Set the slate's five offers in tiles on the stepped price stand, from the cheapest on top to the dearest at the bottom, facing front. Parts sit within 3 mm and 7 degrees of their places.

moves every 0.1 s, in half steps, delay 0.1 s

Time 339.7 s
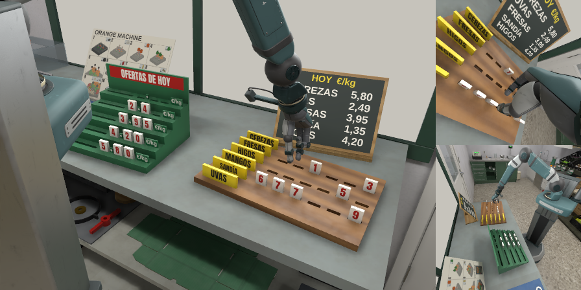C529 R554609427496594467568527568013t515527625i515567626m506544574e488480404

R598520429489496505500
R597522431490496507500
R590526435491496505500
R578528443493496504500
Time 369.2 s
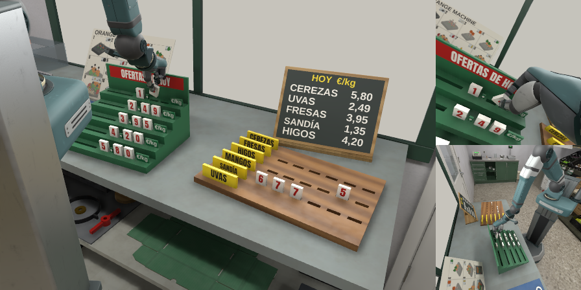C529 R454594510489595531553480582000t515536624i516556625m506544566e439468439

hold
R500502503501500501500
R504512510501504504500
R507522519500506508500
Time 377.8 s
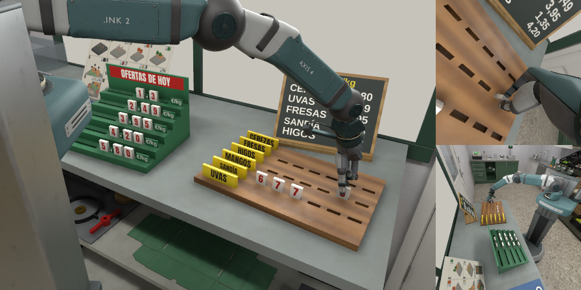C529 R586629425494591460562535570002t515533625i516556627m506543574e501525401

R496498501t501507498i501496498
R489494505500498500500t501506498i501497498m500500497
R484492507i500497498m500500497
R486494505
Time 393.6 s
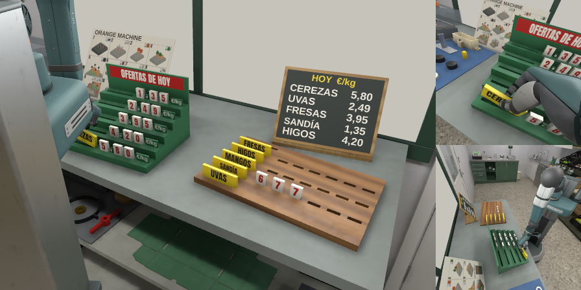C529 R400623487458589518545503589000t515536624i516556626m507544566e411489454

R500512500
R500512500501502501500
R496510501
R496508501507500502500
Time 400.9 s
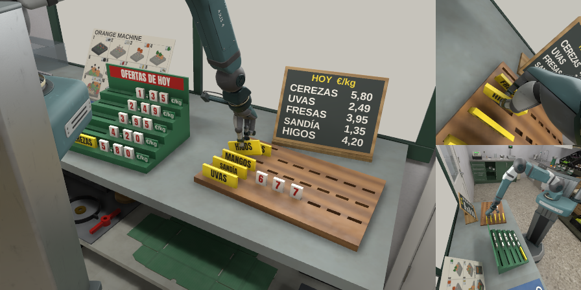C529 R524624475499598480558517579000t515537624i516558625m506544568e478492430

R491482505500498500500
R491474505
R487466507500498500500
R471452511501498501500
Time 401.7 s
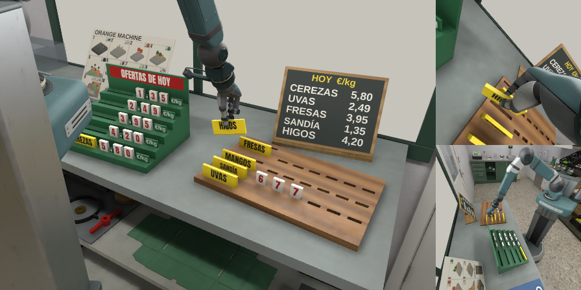C529 R510608479499599484556514582000t515537624i516558625m506544567e469477429

R385462515513500505500
R382470515513500507500
R381476516514500509500
R379482518514498509500
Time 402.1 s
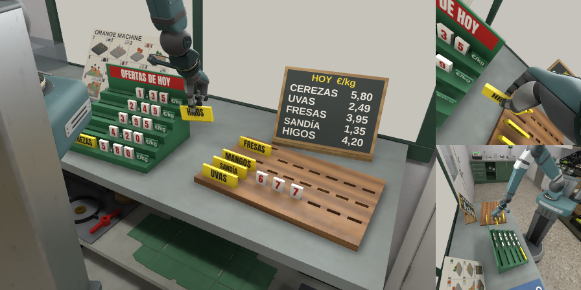C529 R485600482495600494556508583000t515537624i516558625m506544567e456466429

R378488516514496509500
R375492516514496512500
R376494518514494512500
R376500515512494513500
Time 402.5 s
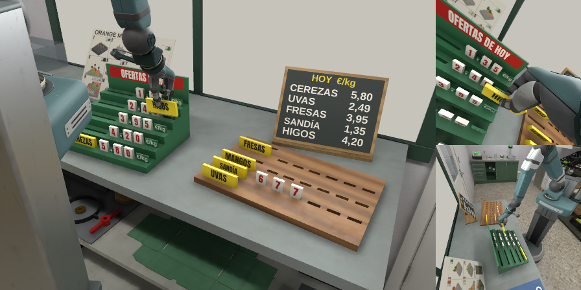C529 R459597486488599504553503585000t515537624i516558625m506544567e444462431

R375504516514494515500t502506498m500501499
R376508518512492516500
R376512518512492516500
R378520519511492517500
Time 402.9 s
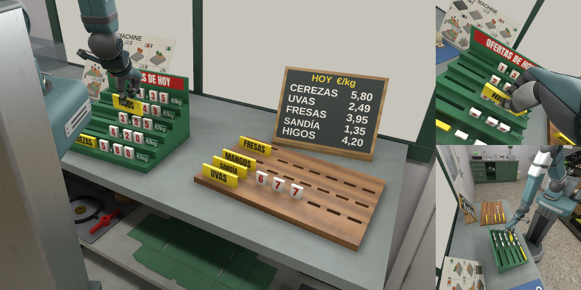C529 R433598490478597513548500588000t516538624i516558625m506544566e432462435

R382528518511492517500
R393536518509492516500
R410544519507494516500
R442546517504498510500
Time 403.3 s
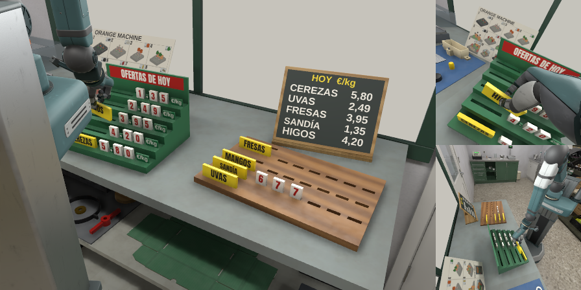C529 R409605494466592518543499590000t516538624i516558625m506545566e419469443

R471540513503500506500
R489524505
R496508501501500501500
R500500500
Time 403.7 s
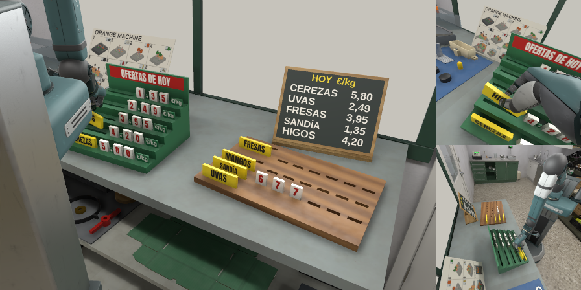C529 R403611496462590519543499590000t516538624i516558625m506545566e415478449

hold
hold
hold
R504508502502496496500
R507518504504494493500
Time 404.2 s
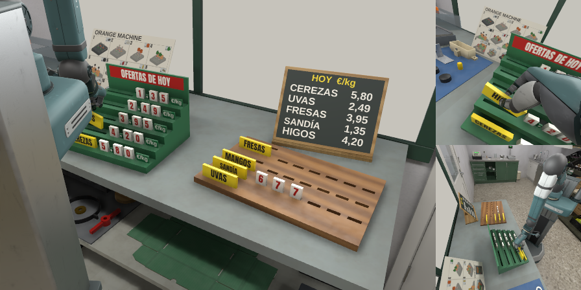C529 R403612496462590519543498590000t516538624i516558625m506545566e415478449

R507520504504496493500
R503516503503498497500
R500510500
R500506500500500500500
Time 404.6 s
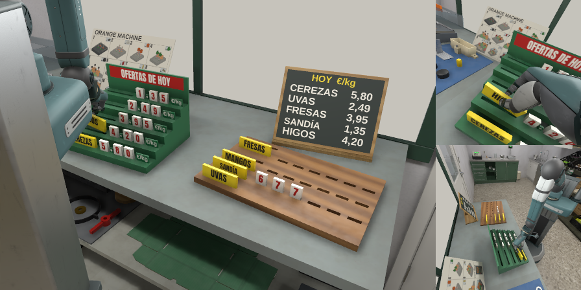C529 R404616497465591521540495592000t516538624i516558625m506545566e415483451

R501506501
R501508501
R500510500
R500510500
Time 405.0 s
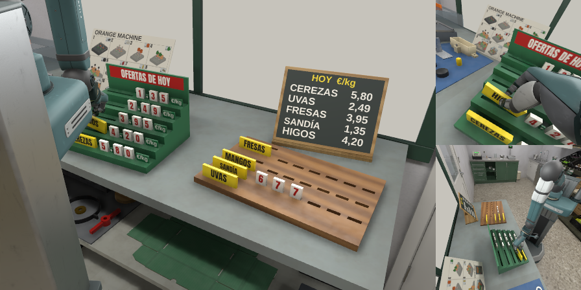C529 R405617497465591520540495592000t516538624i516558625m506545566e415484452

R501510501
R501510501t500505499
R500510500
R499510501
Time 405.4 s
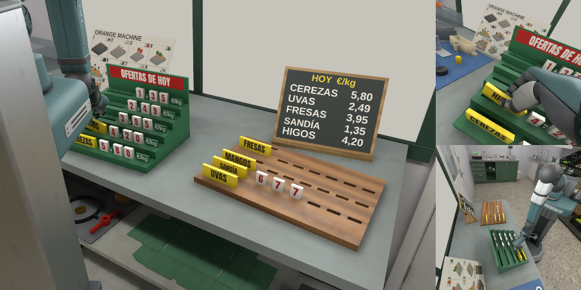C529 R405620497465591520540495592000t516538624i516558625m506545566e415486453

R497508503504500502500
R499506501508500500500
R500506500508500500500
R499506501506500500500
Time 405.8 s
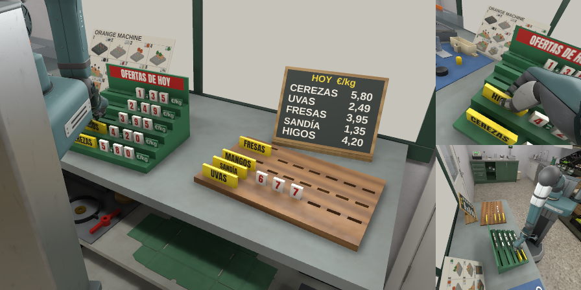C529 R404621498464590524540491591000t516538625i516558625m506545566e415489454

R499506501506500500500
R499506501506500500500
hold
hold
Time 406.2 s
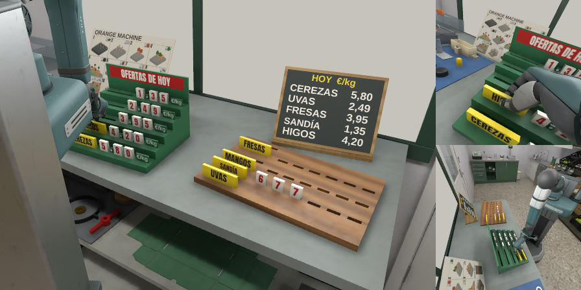C529 R404622498464589527540488591000t516538625i516558625m506545566e414492455

hold
Rt499503499i500497499
Rt500501500i500499500
Rt500498500i500502500
Rt500496500i500504500
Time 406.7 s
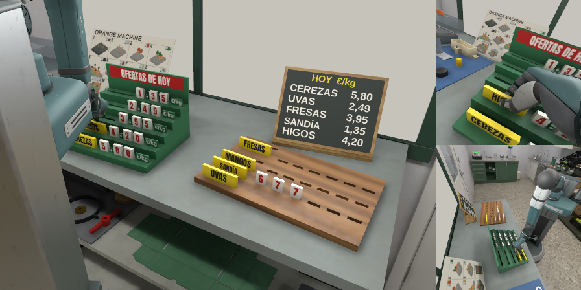C529 R404622498464589527540488591000t516537625i516558625m506545566e414492455

Rt500495500i500504500
Rt500495500
Ri500501500m500499503
Rt499498500i499500500m500499505
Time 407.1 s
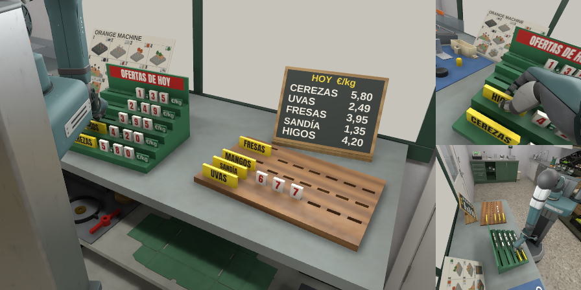C529 R404622498464589527540488591006t516533625i516562625m506545566e414492455

R500490500m500501504
R500474500m500501504
R507460496t500499500i500501500m500500502
R523450492499502496500m500500502
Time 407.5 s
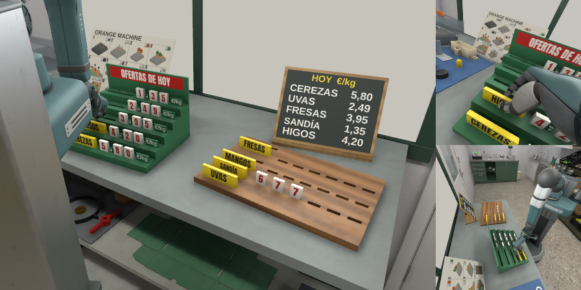C529 R404620499464589527540488591008t515531625i515562625m507545571e414490454

R547446491496504493500m500500502
R575450489493508490500i500501500
R599460489490512487500
R612468488489512486500m500499501
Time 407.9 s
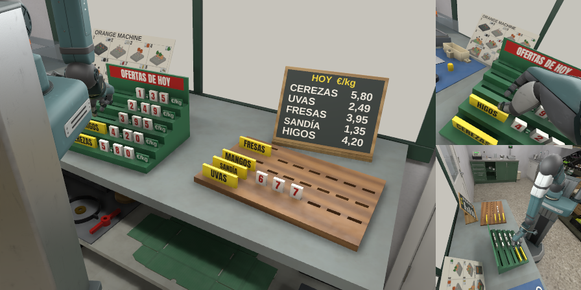C529 R417608496471592526543489589009t515530625i515564625m507544573e424475447

R618476488486512485500
R621482488486512485500
R623486488488512487500
R625490487486512488500
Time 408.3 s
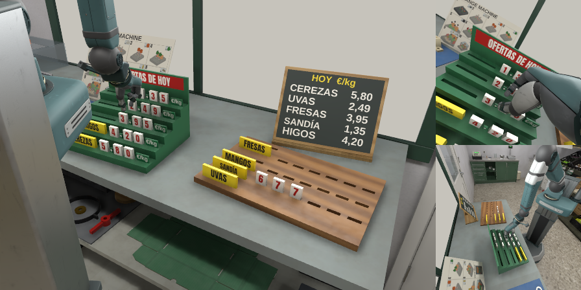C529 R442603493483597519550492586009t515530625i515564625m507543574e437469440

R626494488485512490500
R626498488485510490500
R626500488485508490500
R628504487483508491500
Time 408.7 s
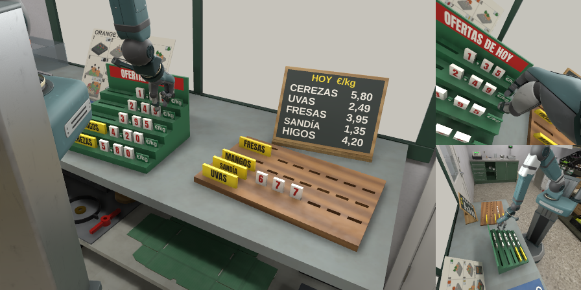C529 R465602491490599510556497583009t515530625i515564625m507543574e446467435

R628506487483508494500
R625510487485506495500
R625512487485504495500
R625518487485502495500
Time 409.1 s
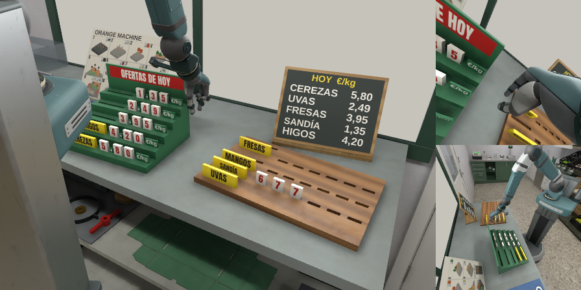C529 R491604488495600499560504580009t515530625i515564625m507543574e458471432

R623524488486500497500
R621530488486500497500
R612538488487498498500
R598546487490498498500
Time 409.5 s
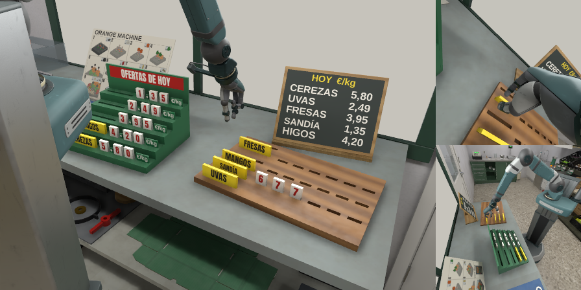C529 R518609485497599487561512578009t515530625i515564625m507543574e470481430

R574548491493498498500
R543546496496498498500
R518534496
hold
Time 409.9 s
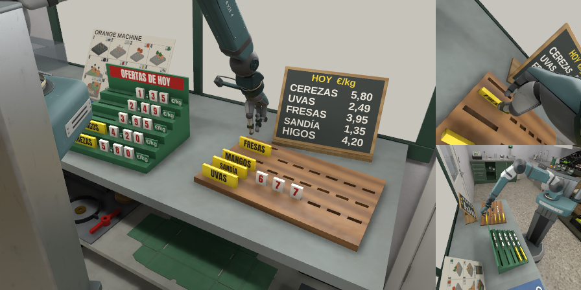C529 R534619483497598480560517578009t515530625i515564625m507543574e479494430

hold
R500500500500500500500
hold
hold
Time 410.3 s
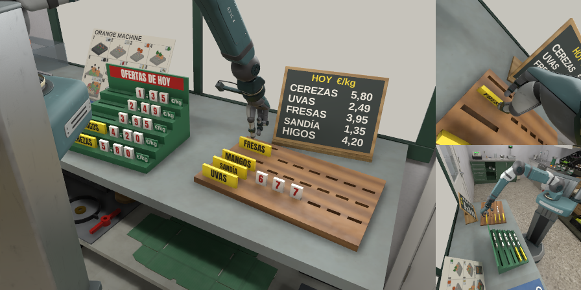C529 R535621483498598480560517578009t515530625i515564625m507543574e480496430

R500516500
R499532499
R500536500
R500532500
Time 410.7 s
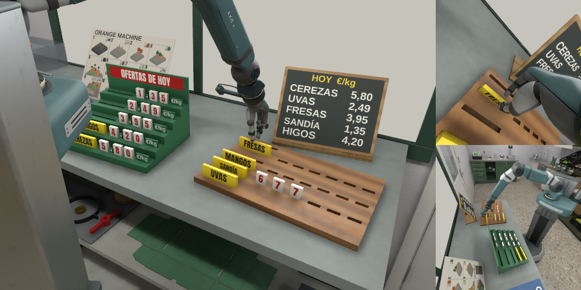C529 R535624482498598480560517578009t515530625i515564625m507543574e480499431

R500522500
R499514499t500506500i500495500
R500506500
Rt500506500i501495500
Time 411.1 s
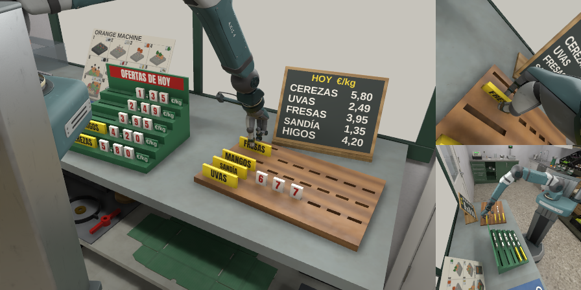C529 R535629482497598480560517578007t515531625i515563626m507543574e481503432

Rt500506500i501494500
Rt500505500i501495500
Rt500502499i500498499
Rt500506497i500495497m500500498
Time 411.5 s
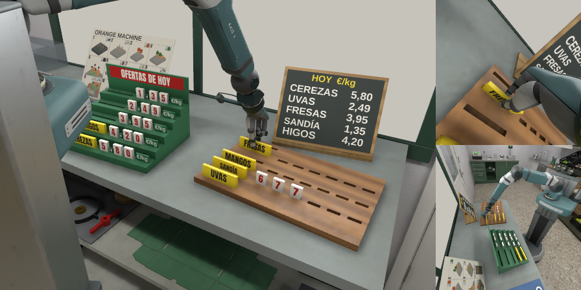C529 R535629483498598480560517578000t515537625i516558626m507543574e481503432

Rm500500497
R499498501t500507498i501493498m500500497
R493490504m500500497
R487482507500498500500m500500497
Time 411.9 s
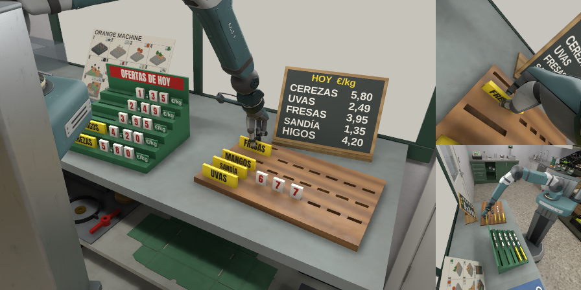C529 R535630483498598480560517578000t515538624i516558625m507544572e481503432

R486480508m500500497
R487484510500496500500
R487488510m500500497
R488488508
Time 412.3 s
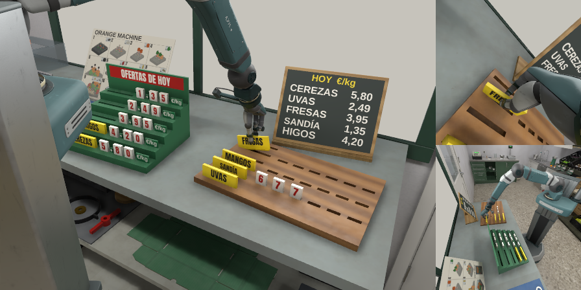C529 R532626484498598480559517579000t515538624i516558626m507544568e479500432

R490486507500498500500
R491482505
R490472507
R486462508500498500500
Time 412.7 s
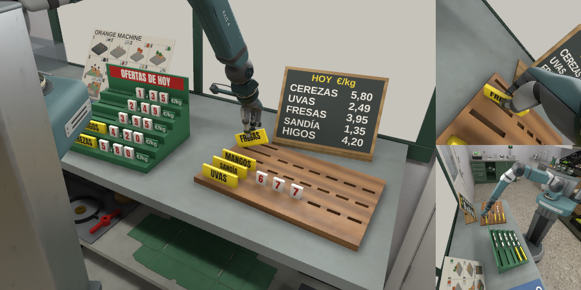C529 R530622486498598480558517580000t515538624i516558626m507544566e477495432

R469444510501498501500
R447430514503498503500
R425424516507498502500
R405428519508498503500
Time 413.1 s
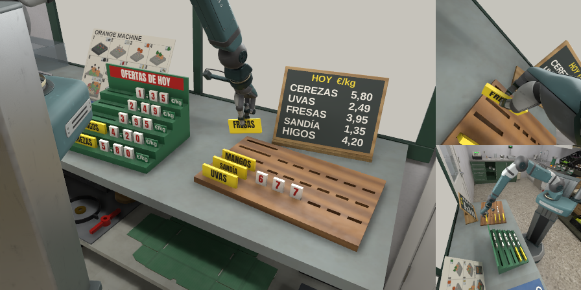C529 R523611488498598482557516581000t515538624i516558626m507544566e473486432

R392438520510500505500
R385448518511500506500
R381456516511498506500
R378462516513498507500
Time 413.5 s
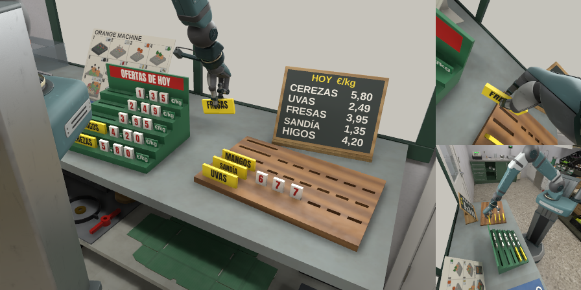C529 R501598492496599489556511582000t515538624i516558626m507544566e460471430

R375468519513498507500
R374476518514496509500t502506498
R372482516514496509500
R372486516514496512500
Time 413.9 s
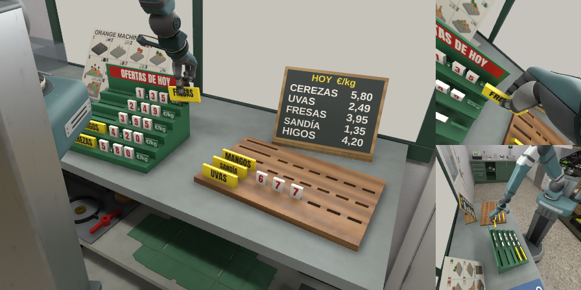C529 R475590496492600499553505584000t515538624i516558626m507544566e446462429

R371490518512494513500
R371496518512494513500
R369504519511492514500
R369512519511492514500
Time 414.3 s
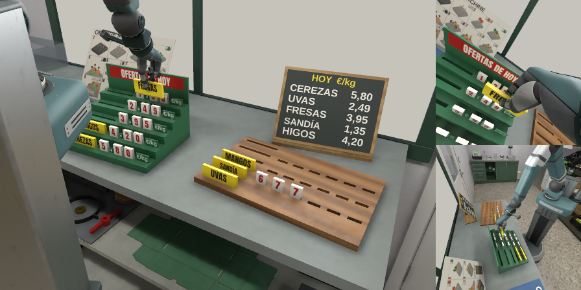C529 R448588499483598509550501587000t516538624i516558626m507544566e435458430

R372522519511492517500
R379532521511494517500
R393548521509494516500
R415560520507496513500
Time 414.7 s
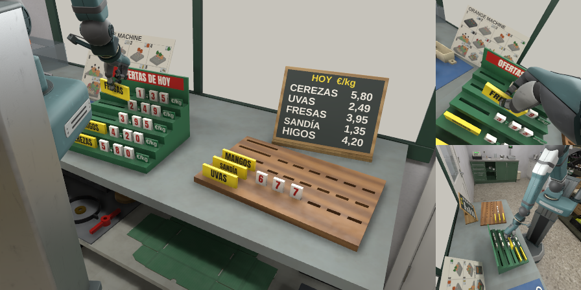C529 R421592504472595515545499589000t516538624i516558626m507544566e424462436

R447560517503498509500
R476550512
R491528505501500501500
R497510500
